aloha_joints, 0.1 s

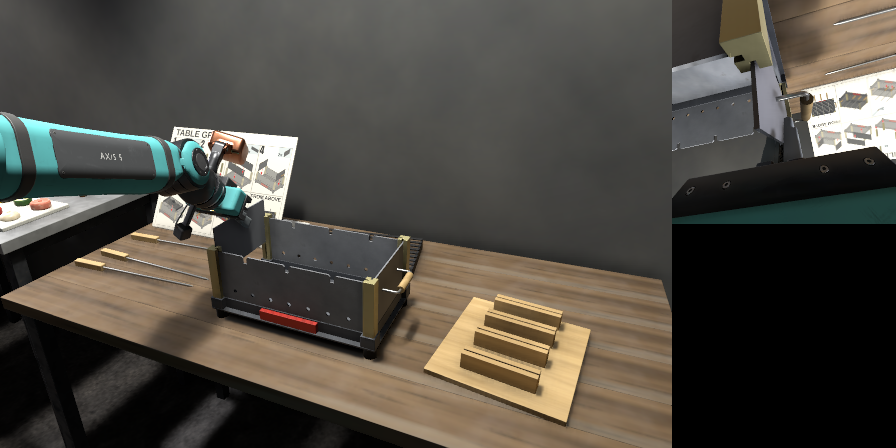R joints -27 -8 116 -16 28 21, 660 271 169, 68 20 -71, -28 96 0, 2. Base. Camera 117 -477 546, 68 62 -39, 66 -75 -2
[-0.468, -0.138, 2.022, -0.273, 0.491, 0.373, 0.02, 0.000, 0.000, 0.000]

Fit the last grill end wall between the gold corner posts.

[-0.468, -0.125, 2.064, -0.303, 0.441, 0.405, 0.00, 0.000, 0.000, 0.000]
